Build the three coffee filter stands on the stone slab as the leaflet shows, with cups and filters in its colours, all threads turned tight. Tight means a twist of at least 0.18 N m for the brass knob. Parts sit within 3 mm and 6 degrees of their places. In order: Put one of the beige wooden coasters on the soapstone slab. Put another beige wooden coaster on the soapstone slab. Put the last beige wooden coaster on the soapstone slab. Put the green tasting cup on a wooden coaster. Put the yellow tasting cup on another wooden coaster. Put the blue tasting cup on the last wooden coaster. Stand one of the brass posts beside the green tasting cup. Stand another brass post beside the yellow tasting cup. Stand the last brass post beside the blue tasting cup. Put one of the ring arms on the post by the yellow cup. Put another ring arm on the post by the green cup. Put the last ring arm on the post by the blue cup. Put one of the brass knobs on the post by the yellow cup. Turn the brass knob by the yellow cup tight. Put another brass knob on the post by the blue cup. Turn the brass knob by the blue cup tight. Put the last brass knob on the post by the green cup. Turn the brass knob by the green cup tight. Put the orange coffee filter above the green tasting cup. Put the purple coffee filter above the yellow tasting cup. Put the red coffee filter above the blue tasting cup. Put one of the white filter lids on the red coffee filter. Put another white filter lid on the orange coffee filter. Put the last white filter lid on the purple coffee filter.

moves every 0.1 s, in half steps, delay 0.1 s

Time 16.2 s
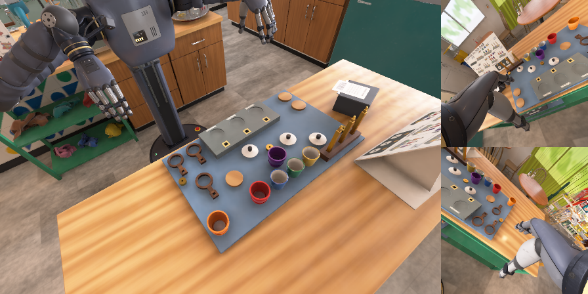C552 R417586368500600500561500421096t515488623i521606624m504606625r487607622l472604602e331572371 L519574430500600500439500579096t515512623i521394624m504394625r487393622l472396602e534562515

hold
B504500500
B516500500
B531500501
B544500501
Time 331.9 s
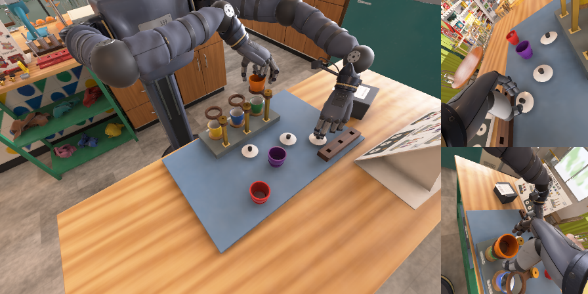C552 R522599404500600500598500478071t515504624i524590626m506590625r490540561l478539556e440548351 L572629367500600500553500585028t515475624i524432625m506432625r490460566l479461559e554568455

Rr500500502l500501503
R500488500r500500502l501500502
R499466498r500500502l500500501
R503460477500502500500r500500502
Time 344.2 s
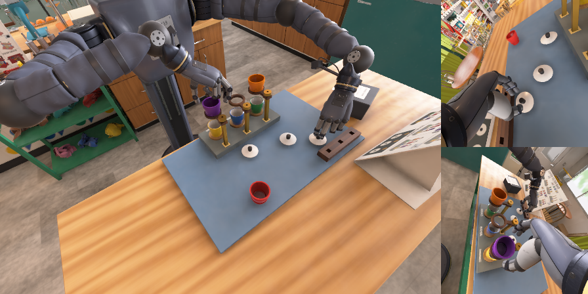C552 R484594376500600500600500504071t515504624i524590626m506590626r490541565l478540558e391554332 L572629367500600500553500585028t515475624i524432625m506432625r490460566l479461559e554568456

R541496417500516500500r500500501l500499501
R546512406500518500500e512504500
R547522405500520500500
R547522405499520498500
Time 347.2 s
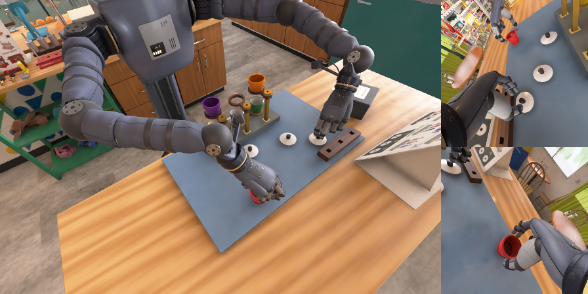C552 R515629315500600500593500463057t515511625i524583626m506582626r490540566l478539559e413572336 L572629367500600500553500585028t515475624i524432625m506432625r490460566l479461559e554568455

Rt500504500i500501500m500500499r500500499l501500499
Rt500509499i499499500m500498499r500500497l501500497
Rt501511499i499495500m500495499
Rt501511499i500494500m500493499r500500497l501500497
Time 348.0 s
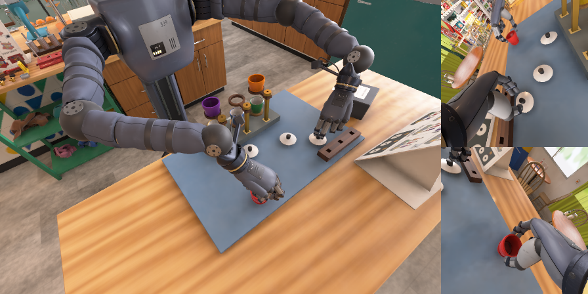C552 R515629315500600500593500463052t515514624i524580626m506580625r490540561l480539554e413572336 L572629367500600500553500585028t515475624i524432625m506432625r490460566l479461559e554568455

hold
R498496501
R498476501r499501498l500501499
R500452500
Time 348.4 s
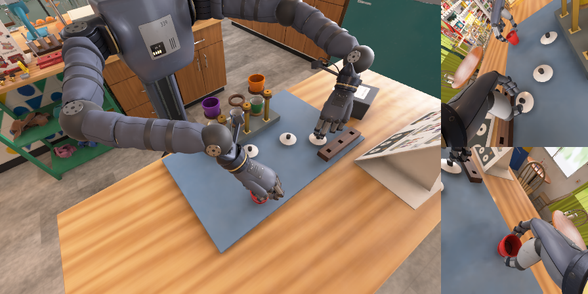C552 R515629315500600500593500463052t515514624i524580625m506580625r491540558l479539553e413572336 L572629367500600500553500585028t515475624i524432625m506432625r490460566l479461559e554568455

R501422502
R500402504e495450496
R498392505r500501499l500501499e495444496
R496390509e497444499
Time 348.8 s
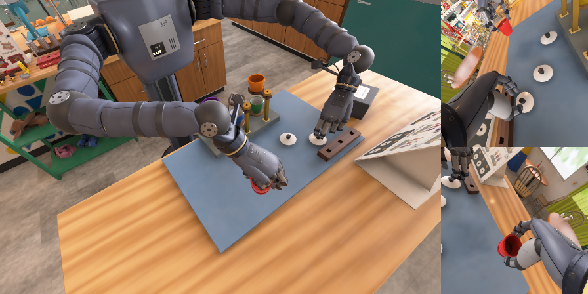C552 R515611316500600500593500463052t515514624i524580625m506580625r490541557l479540552e412565335 L572629367500600500553500585028t515475624i524432625m506432625r490460566l479461559e554568455

R496390518e497444502
R496396530502498499500
R492430559502496499500r500502499l500501500
R487464587500494500500
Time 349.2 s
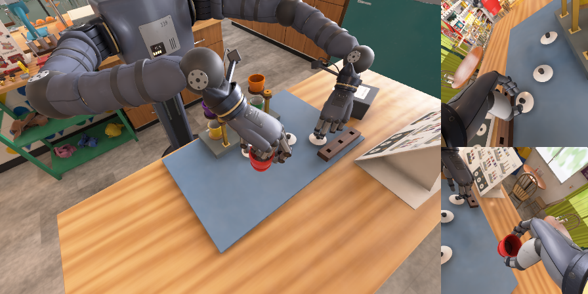C552 R514589321501600500593499463052t515514624i524580625m506580625r490542556l478541551e412553335 L572629367500600500553500585028t515475624i524432625m506432625r490460566l479461559e554568455

R484486603501494502500
R484494607501492502500e488482500
R485500609500492500500
R485500609500492500500
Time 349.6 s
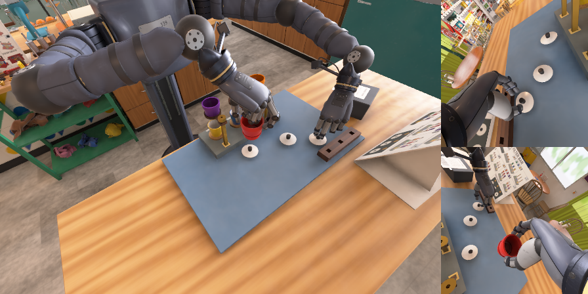C552 R510586343500600500595500468052t515514624i524580625m506580625r490543556l478542551e409549335 L572629367500600500553500585028t515475624i524432625m506432625r490460566l479461559e554568456

R484500610501492502500
R484500610501494502500
R485502609502494499500
R485504605500492500500e530484513
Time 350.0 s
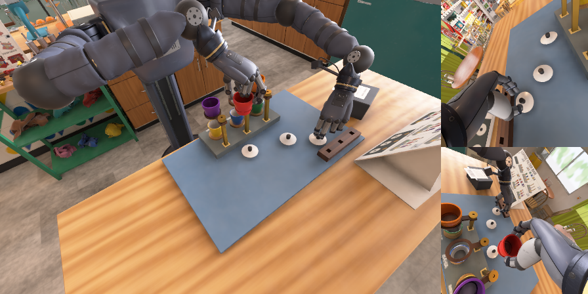C552 R507586367500600500596499473052t515514624i524580625m506580625r490543556l478542551e411547336 L572629367500600500553500585028t515475624i524432625m506432625r490460566l479461559e554568455

R487510595501492502500e533486514
R488518580501494502500e532496512
R490524560e525504509
R494526538e519510505
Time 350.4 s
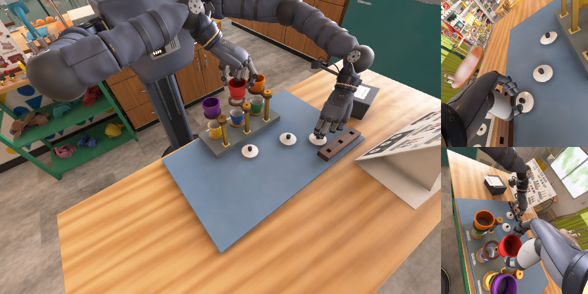C552 R503590388500600500598500478052t515514624i524580625m506580625r490543556l478542551e419545339 L572629367500600500553500585028t515475624i524432625m506432625r490460566l479461559e554568455

R496522518502498499500e508508502
R499518507e505510502
R499510503e503506501
hold
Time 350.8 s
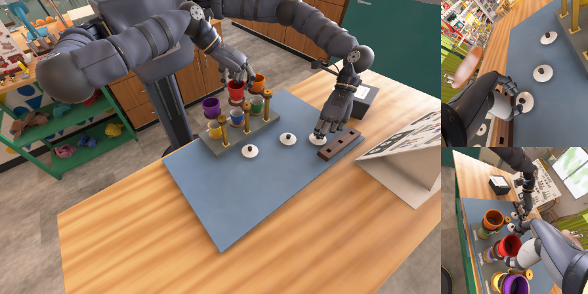C552 R503594391501600500598500479052t515514624i524580625m506580625r490543556l478542551e420547339 L572629367500600500553500585028t515475624i524432625m506432625r490460566l479461559e554568455

R500500500
hold
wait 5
R500502500
R500506500
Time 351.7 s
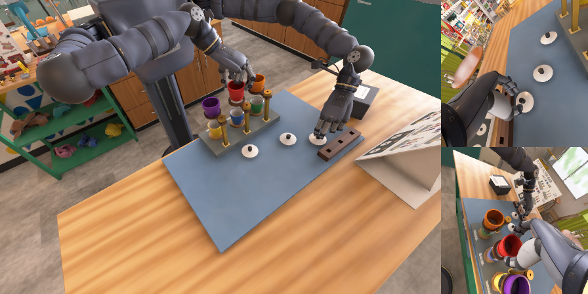C552 R503594391501600501598499479052t515514624i524580625m506580625r490543556l478542551e420547339 L572629367500600500553500585028t515475624i524432625m506432625r490460566l479461559e554568456

R500508500
R498508501
R498510501
R498512501
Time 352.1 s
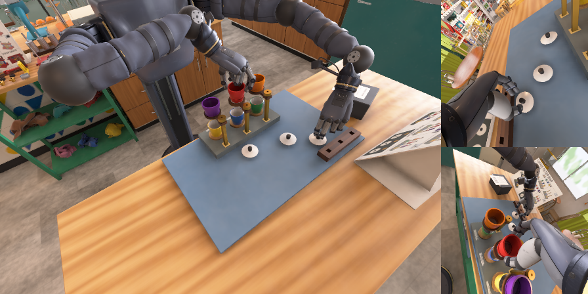C552 R503596391501600501598499479052t515514624i524580625m506580625r490543556l478542551e420548339 L572629367500600500553500585028t515475624i524432625m506432625r490460566l479461559e554568456

R500512500
R500510500
R500506500
hold
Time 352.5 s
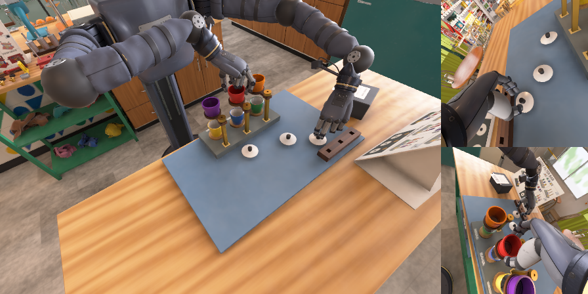C552 R503598391501600501598499479052t515514624i524580625m506580625r490543556l478542551e420550339 L572629367500600500553500585028t515475624i524432625m506432625r490460566l479461559e554568456

hold
R498500501
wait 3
Rt500506500i500498500m500497500
Rt499500500i500499500m500499500
Rt500499500i500502500m500501500
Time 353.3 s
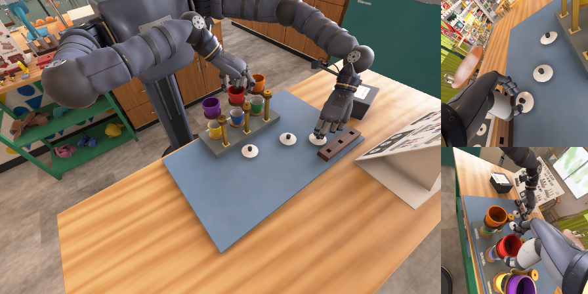C552 R503599391501600501598499479053t515513625i524580625m506581625r490543556l478542551e420550339 L572629367500600500553500585028t515475624i524432625m506432625r490460566l479461559e554568456

Rt500498500i500503500m500503500
Rt500497500i500504500m500504500
Rt500492500i500508500m500508500r500499502l500499501
Rr500496504l501498505
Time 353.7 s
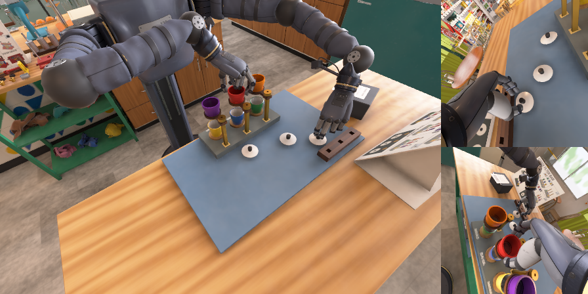C552 R503599391501600501598499479059t515510625i524584625m506584625r490543556l478542551e420550339 L572629367500600500553500585028t515475624i524432625m506432625r490460566l479461559e554568456

Rr500499505l500499503
Rr500499503l501499505
R500500500r500501504l501499504
Rl501499504
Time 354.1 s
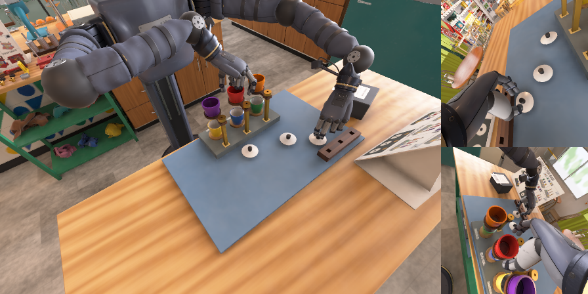C552 R503599391501600501598499479071t515504625i524590625m506590625r490541560l478540555e420550339 L572629367500600500553500585028t515475624i524432625m506432625r490460566l479461559e554568456

Rr500501503
R500486500r500500502l500500502
R501464497498498501500
R504460482498482501500r500499501
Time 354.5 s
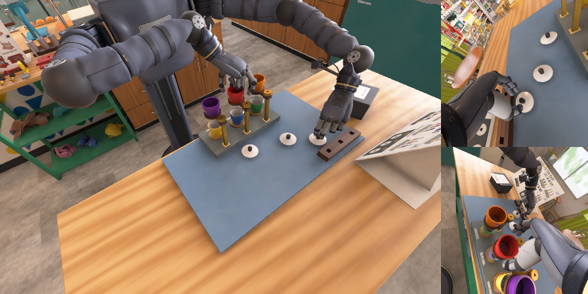C552 R503596391501600501598500479071t515503625i524590625m506590625r490541564l479539559e420548339 L572629367500600500553500585028t515475624i524432625m506432625r490460566l479461559e554568456

R511476457500460500500r500499501
R516496438500446500500t500507500i500491500m500492500r500499501
R516510431500438500500t500511500i500488500m500488500
R517514433502436499500t500511500i500488500m500488500
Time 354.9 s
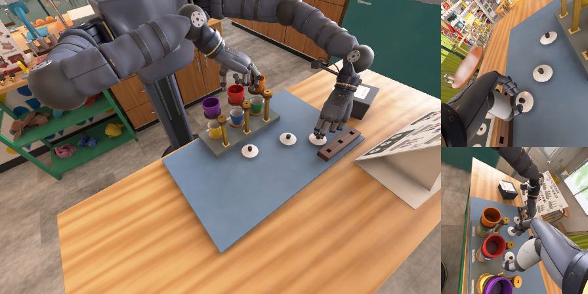C552 R505592383500600500600500504069t515505625i524588625m506588626r490540566l479539560e414550336 L572629367500600500553500585028t515475624i524432625m506432625r490460566l479461559e554568456

R518516435500438500500t500510500i500488500m500488500
R518516435500438500500t500510500i500489500m500489500
R518516435499436498500t500509500i500495500m500494500
R514538444499446498500t500499500
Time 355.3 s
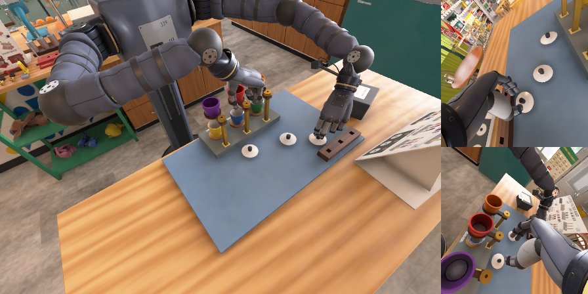C552 R509595368499600501587500549039t515518625i524572625m506572626r490540566l479539560e414560335 L572629367500600500553500585028t515475624i524432625m506432625r490460566l479461559e554568456

R510576465500466500500t500504499i500496500m500496499r500500499l500500499e522540511
R504602482498480501500t500503500i500498500m500498500r500500501l501500500
R501602490497488499500t500505499m500498499r499500500
R501590493499494498500t501508499i499497499m500497499r500500499l500500498
